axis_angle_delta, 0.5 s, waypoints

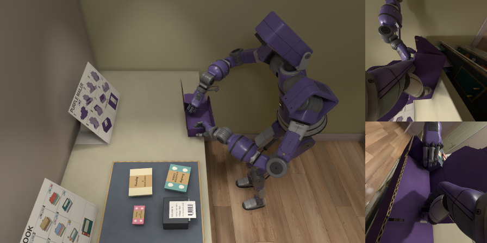R 487 -189 856, 28 -16 -95, 48 88 -1, 3, tips 13 35 123, 20 50 122, 4 56 125, -13 53 122. L 492 10 868, 69 -18 -70, 14 98 -11, 4, tips 18 -44 123, 21 -63 124, 4 -64 124, -12 -65 121. Base. Camera 717 965 2048, -10 -67 -74, -99 13 1

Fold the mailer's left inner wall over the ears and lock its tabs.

right position: 0.0 -0.6 -1.9; rotation: -0.55 0.83 -0.07 1.1; gripper: 1.0; thumb: 0.2 -0.2 0.1; index: 0.1 0.9 0.4; ring: 0.0 0.0 0.0
left position: 0.1 -0.1 -2.3; rotation: 0.19 -0.93 -0.31 3.7; gripper: 0.0; thumb: 0.1 -2.5 -1.3; index: -0.1 1.0 -0.3; middle: 0.0 0.2 -0.1; ring: 0.0 0.2 0.0
base: 0.0 0.0 0.0
